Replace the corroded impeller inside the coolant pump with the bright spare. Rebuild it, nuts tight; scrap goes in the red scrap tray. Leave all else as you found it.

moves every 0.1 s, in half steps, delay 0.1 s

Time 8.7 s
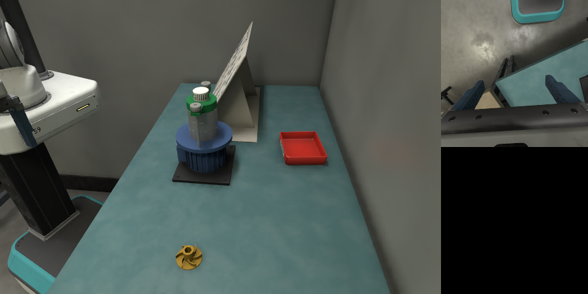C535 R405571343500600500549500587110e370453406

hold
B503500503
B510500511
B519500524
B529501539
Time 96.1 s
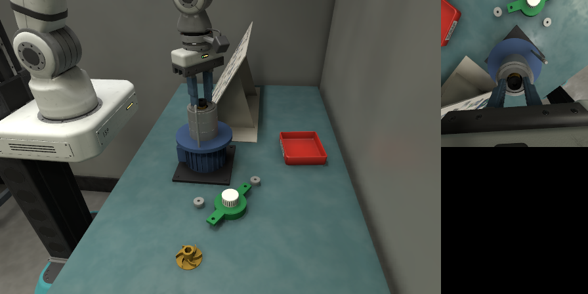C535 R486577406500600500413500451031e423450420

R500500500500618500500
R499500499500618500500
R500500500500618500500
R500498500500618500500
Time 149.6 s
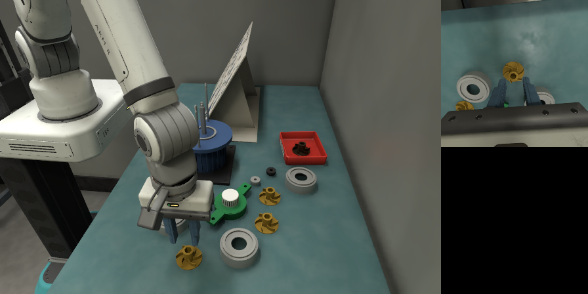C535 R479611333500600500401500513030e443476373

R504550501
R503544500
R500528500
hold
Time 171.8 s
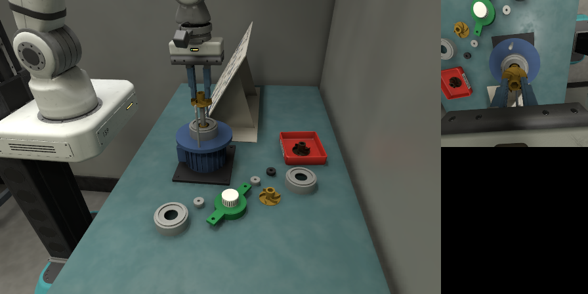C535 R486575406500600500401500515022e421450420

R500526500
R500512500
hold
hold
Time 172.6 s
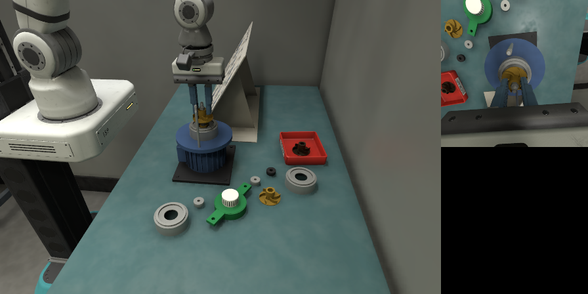C535 R486586406500600500401500515022e430453418

R500518500
hold
hold
R500502500500500500510
R500502500500500500508
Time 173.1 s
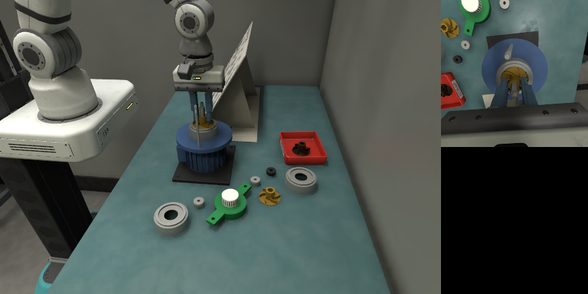C535 R485588406500600500401500515022e432454418

hold
hold
R500494500
R500468500
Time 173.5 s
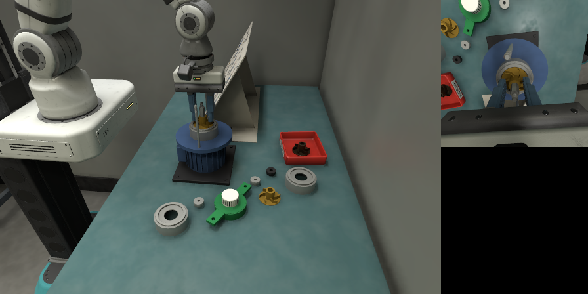C535 R485589406500600500401500515030e432454418

R500438500
R506416497
R517416494
R542444484
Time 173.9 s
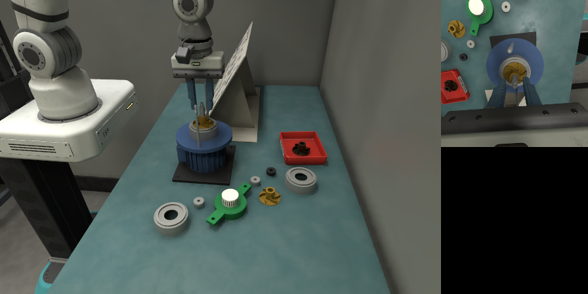C535 R486576406501600500401501515030e422450420

R565480476499500501540
R585518466499500501540
R592542465500498500540
R592556465501498499540
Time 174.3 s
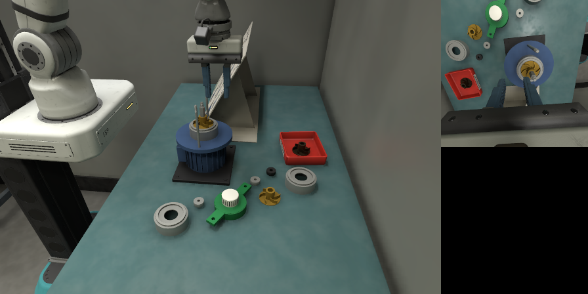C535 R500573400500600500401500515041e434455416

R590562466500500500540
R588566466
R588570466
R585572466500500497500
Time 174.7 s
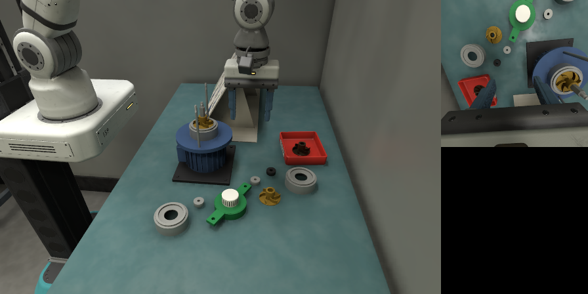C535 R518586393499600500401499515077e454467410

R583572468
R582572469
R582572469
R572566471
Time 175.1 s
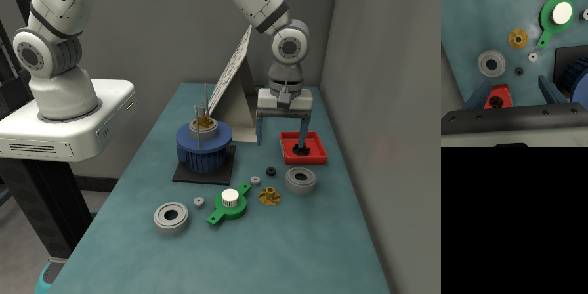C535 R535600387499600500401499515085e469483405

R557552476
R532530489
hold
hold
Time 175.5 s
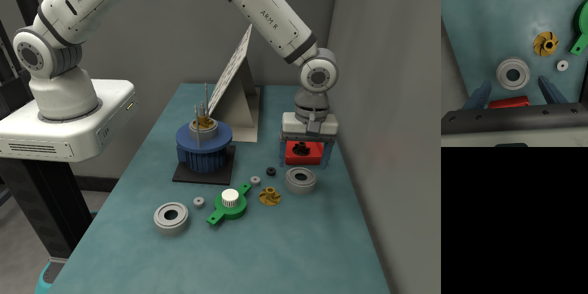C535 R545610382500600500401500515085e476492403

R500498500
R501504499
R500518500
R500534500
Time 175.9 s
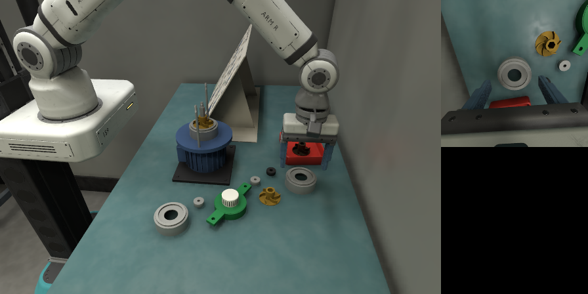C535 R545610382500600500401500515085e476493403

R500544500
R500544500
R500532500
R500520500
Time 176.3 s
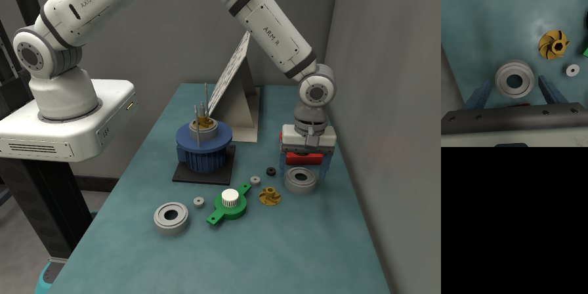C535 R545619382500600500401500515085e479498402

R500510500
hold
hold
R500498500500500500460
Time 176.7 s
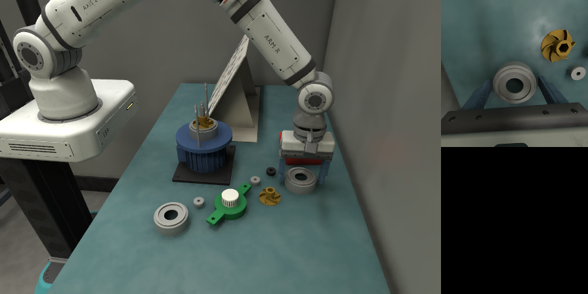C535 R545621383500600500401500515085e479498402

R500498500500500500460
R500500500500500500460
R500500500500500500460
R500500500500500500490
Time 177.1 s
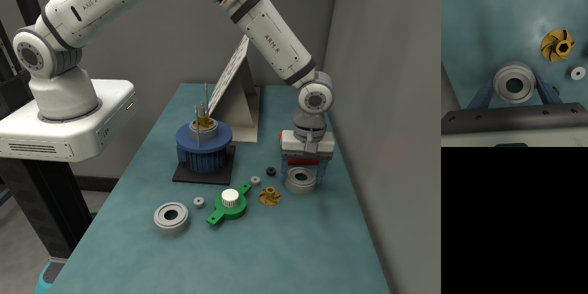C535 R545620382500600500401500515073e479499402

R500500500500500500490
R500500500500500500490
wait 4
R493472502
R483444506
R467416513
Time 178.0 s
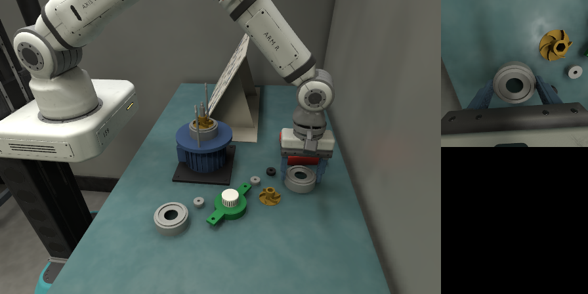C535 R544615383500600500401500515073e477494402

R451408518
R443404521
R437406524
R433408526
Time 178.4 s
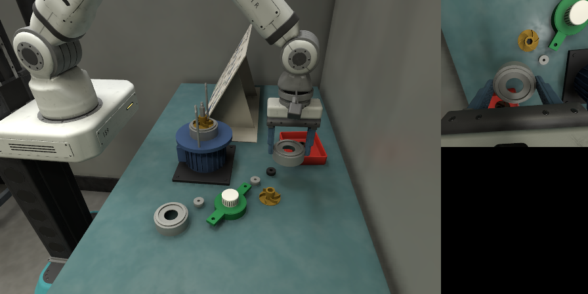C535 R533597387501600500401501515073e465477407

R433408526
R432410524
R430412526
R429414527
